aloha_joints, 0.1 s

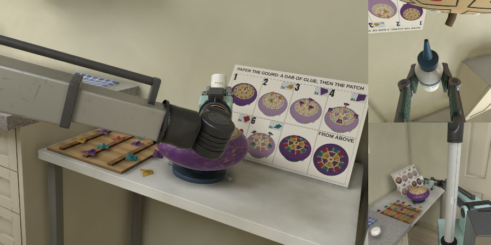R joints -10 77 146 133 103 -75 69, 789 352 1035, 13 98 16, -99 15 -8, 36. Torso joints 673. Base. Camera 683 -514 1215, 3 96 -29, 100 -1 8
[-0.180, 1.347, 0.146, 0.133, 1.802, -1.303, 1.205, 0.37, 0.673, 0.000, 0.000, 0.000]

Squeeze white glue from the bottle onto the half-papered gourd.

[-0.180, 1.349, 0.145, 0.132, 1.804, -1.302, 1.207, 0.00, 0.673, 0.000, 0.000, 0.000]
